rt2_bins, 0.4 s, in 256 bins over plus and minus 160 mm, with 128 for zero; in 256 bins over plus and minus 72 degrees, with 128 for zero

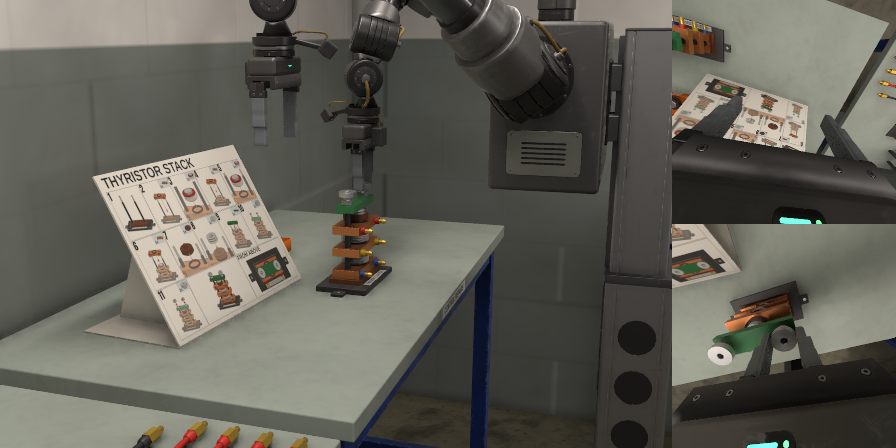R 413 -45 191, 0 0 -100, -7 -100 0, 33. L 449 311 328, 0 0 -100, 0 100 0, 110. Base. Camera -77 1574 487, 31 -92 -22, -95 -32 0

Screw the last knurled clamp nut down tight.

0 128 128 128 128 128 45 193 128 128 128 128 128 128 0 128 128 128
